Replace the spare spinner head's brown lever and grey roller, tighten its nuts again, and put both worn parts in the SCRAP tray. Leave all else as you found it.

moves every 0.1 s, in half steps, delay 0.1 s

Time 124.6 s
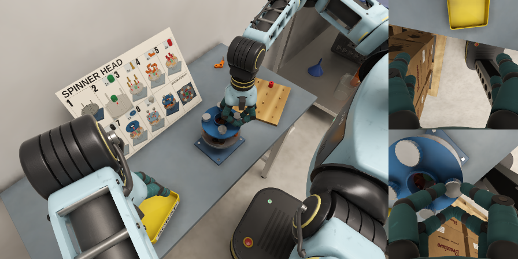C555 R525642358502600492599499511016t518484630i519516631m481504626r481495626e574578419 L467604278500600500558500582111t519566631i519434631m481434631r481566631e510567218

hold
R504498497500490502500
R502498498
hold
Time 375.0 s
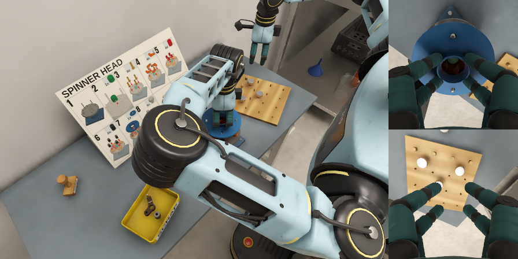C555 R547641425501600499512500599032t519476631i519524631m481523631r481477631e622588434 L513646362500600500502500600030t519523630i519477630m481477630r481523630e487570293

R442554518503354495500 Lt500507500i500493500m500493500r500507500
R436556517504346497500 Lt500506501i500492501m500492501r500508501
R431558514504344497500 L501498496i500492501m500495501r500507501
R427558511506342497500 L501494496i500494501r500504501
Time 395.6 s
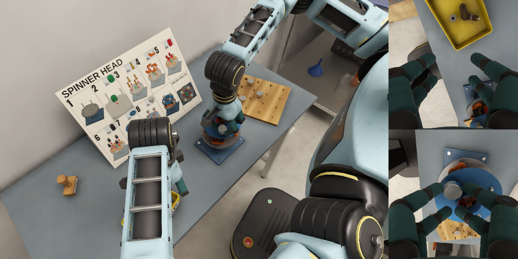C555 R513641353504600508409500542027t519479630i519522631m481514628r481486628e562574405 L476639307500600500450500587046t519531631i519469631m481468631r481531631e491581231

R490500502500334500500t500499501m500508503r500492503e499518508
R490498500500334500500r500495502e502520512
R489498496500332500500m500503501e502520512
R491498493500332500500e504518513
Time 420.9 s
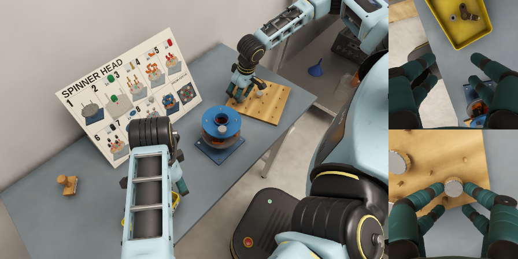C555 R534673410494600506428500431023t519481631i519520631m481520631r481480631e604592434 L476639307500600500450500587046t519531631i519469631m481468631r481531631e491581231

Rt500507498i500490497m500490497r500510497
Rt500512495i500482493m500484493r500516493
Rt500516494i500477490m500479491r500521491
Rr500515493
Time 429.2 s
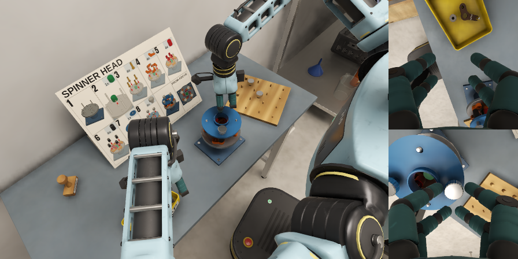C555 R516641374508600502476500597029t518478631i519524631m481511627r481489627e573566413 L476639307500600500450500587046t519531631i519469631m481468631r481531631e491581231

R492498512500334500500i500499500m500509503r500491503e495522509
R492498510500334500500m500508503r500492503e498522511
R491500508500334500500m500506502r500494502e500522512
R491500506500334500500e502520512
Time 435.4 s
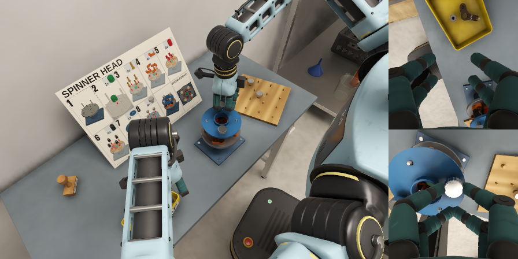C555 R517642372508600497535500594018t519483630i519518631m481505626r481495626e574564413 L476639307500600500450500587046t519531631i519469631m481468631r481531631e491581231

R495496515500400502500t500497500i500503500m500503500r500497500
R491496518500362502500t500497500i500504500m500504500r500496500e491522506
R489496516500342500500e491522506
R490496514500336500500i500501500m500503500r500497500e493520505
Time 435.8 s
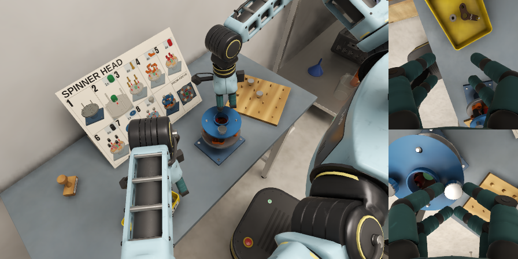C555 R516642374508600502476500597025t519480630i519522631m481509627r481491626e573567414 L476639307500600500450500587046t519531631i519469631m481468631r481531631e491581231

R494498511500334500500t500499500m500509502r500492502e495520507
R493498509500334500500t500498500m500510503r500490503e498522511
R491500508500334500500t500498501i500501500m500510504r500490504e500522510
R489498506500332500500m500507503r500492503e502522512
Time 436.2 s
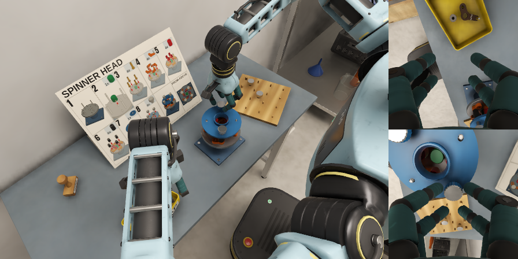C555 R514641376504600507410500543027t519478630i519522631m481517629r481483629e573570415 L476639307500600500450500587046t519531631i519469631m481468631r481531631e491581231

R488500502500332500500m500505502e502522512
R489498498500332500500e504520513
R491500495500334500500e504522513
R493500493500334502500e506520513
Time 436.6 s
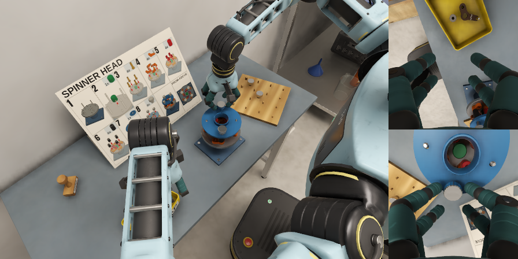C555 R512642376498600508406500466029t519478631i519523631m481522631r481478631e573572417 L476639307500600500450500587046t519531631i519469631m481468631r481531631e491581231

R494500491500334502500
R496498489500334502500
R498498488500332500500e504526511
R502500487500332500500e502526510
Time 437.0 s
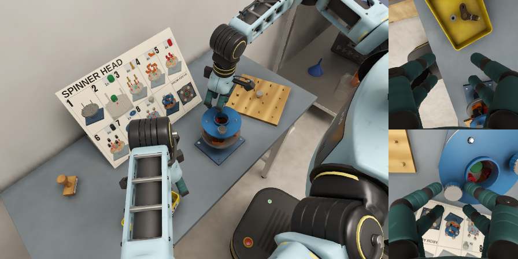C555 R510642374492600503467500406029t519478631i519523631m481522631r481478631e575576419 L476639307500600500450500587046t519531631i519469631m481468631r481531631e491581231

R504498487500332502500e501522508
R508500488500334502500e501524508
R510498488500334502500e499526506
R512502486500334502500e494524501
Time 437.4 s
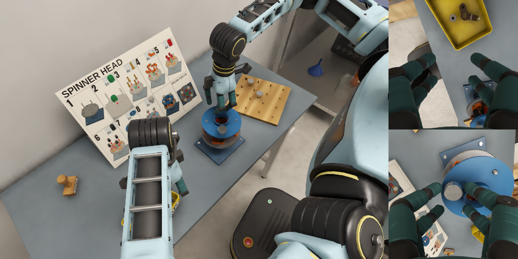C555 R511642372494600495562500422029t519478631i519523631m481522631r481478631e575580421 L476639307500600500450500587046t519531631i519469631m481468631r481531631e491581231

R513502483500332500500e489524498
R518504485500332500500e487518494
R520502488500340500500
R517502493500382500500
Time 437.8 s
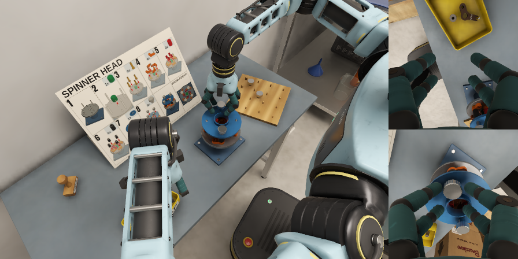C555 R513642369500600492600500499029t519478631i519523631m481522631r481478631e574583420 L476639307500600500450500587046t519531631i519469631m481468631r481531631e491581231

hold
hold
hold
hold
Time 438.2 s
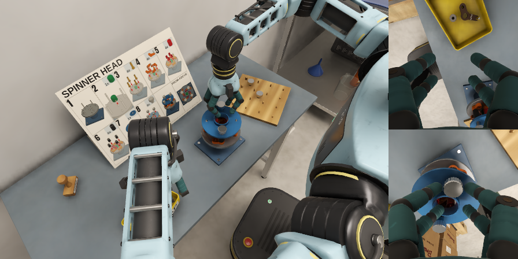C555 R514642369503600492596500529029t519478631i519523631m481522631r481478631e573585420 L476639307500600500450500587046t519531631i519469631m481468631r481531631e491581231

hold
Rt500505500i500495500m500495500r500504500
R504500501498502502500
Rt500506500i500495500m500495500r500504500
R502500500500512502500t500501500i500498500m500496500r500504500
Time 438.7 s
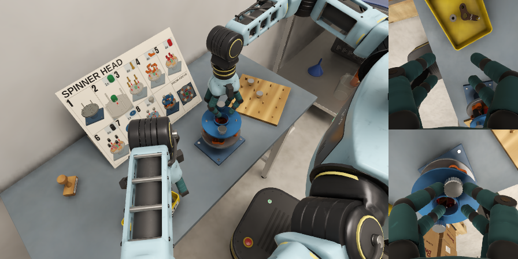C555 R514642369502600492596500528022t519481632i519520631m481518631r481481631e574585421 L476639307500600500450500587046t519531631i519469631m481468631r481531631e491581231

R496500499500552500500t500510496i500486495m500487495r500512496
R488500500500600500500t500527486i500462478m500464478r500535479e500490498
R482500503500638500500t500538473i500449456m500453456r500547458e499484496
R481498507500658500500t500537475m500462464r500538465e501476496
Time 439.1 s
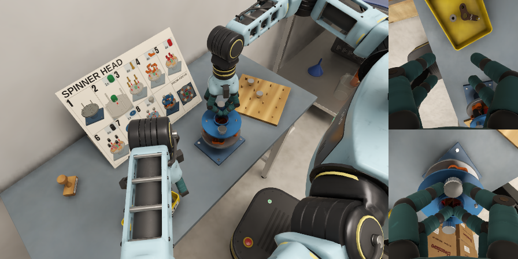C555 R513642369500600492600500499018t519483630i519518631m481504626r481494626e573584421 L476639307500600500450500587046t519531631i519469631m481468631r481531631e491581231

R482498513500664500500t500535477i500452460m500466469r500534470e499478494
R485498517500666500500t500534479i500452461m500467471r500534471e499478494
R489498520500668500500e499480494
R494498521500668502500e499476492
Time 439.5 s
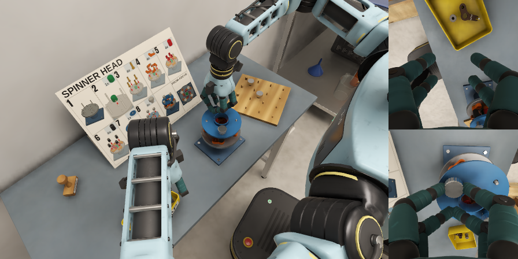C555 R509643371493600496555500416017t519484630i519518631m481504626r481495626e573580420 L476639307500600500450500587046t519531631i519469631m481468631r481531631e491581231

R498498525500668502500i500452462m500467472r500533472e501478494
R504498524500666502500e499478492
R510498523500666500500t500533480i500453463m500468473r500533473e499478492
R514498522500666500500e499480492
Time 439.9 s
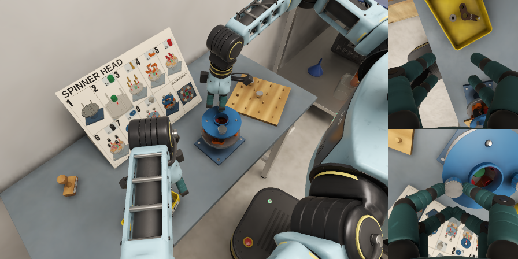C555 R508643375492600503469500405017t519484630i519518631m481504626r481495626e574577419 L476639307500600500450500587046t519531631i519469631m481468631r481531631e491581231

R520498519500668500500e498478490
R523498514502668500500t500532481i500453464r500532474e498480490
R524498510500668500500i500454464m500468474e498480490
R525498506500666500500m500469474e498480490
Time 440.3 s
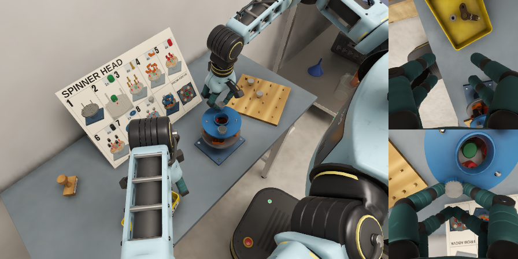C555 R511643378497600508407500465017t518484630i519518631m481504626r481495626e574573418 L476639307500600500450500587046t519531631i519469631m481468631r481531631e491581231

R526498500500666500500i500454465r500531475e498480490
R526498496500666498500e498482490
R525498490500668498500e498482490
R522498484500668498500e501482492
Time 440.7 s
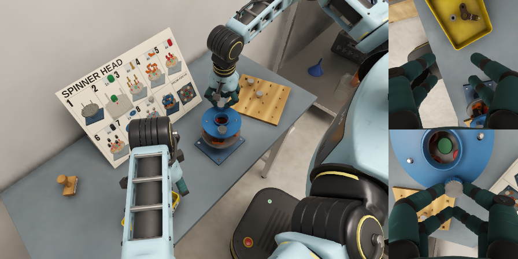C555 R515643377505600507413500550017t518484630i519518631m481504626r481495626e574570416 L476639307500600500450500587046t519531631i519469631m481468631r481531631e491581231

R517498481500668500500e500480490
R513498480500668500500e500480490
R508498476500668500500e500478488
R502498477500658500500e502478489
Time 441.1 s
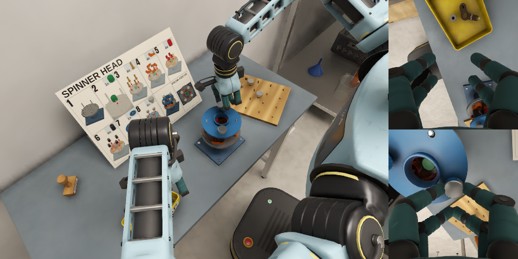C555 R517643374508600501485500599017t518484630i519518631m481504626r481495626e574567415 L476639307500600500450500587046t519531631i519469631m481468631r481531631e491581231

R501498484498618500500e501484492
R501498492
hold
hold
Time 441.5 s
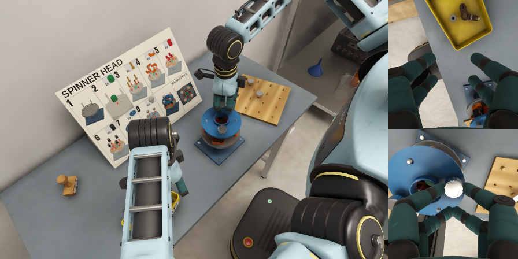C555 R517643372508600497535500594017t518484630i519518631m481504626r481495626e574565413 L476639307500600500450500587046t519531631i519469631m481468631r481531631e491581231

hold
Rt500531482
Rt500525488i499462476m500475482r500525483
Rt500509497i500485495m500491495r500509495
R503498504500490500500t500499500i500501500m500501500r500499500
R499496508500450500500t500497500i500503500m500503500r500497500
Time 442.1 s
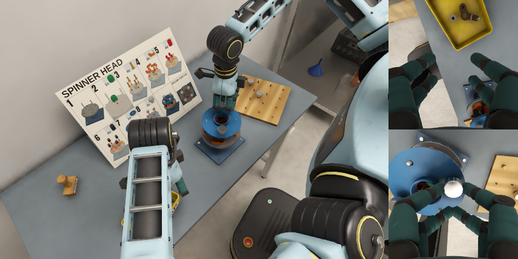C555 R517643372508600496536501593019t518483631i519518631m481505626r481494626e574565414 L476639307500600500450500587046t519531631i519469631m481468631r481531631e491581231

R495496515500400500500t500497500i500504500m500504500r500496500
R493494517500362500500e490522504
R491496516500342502500i500502500e490522504
R490496514500336502500m500509503r500493503e492518503
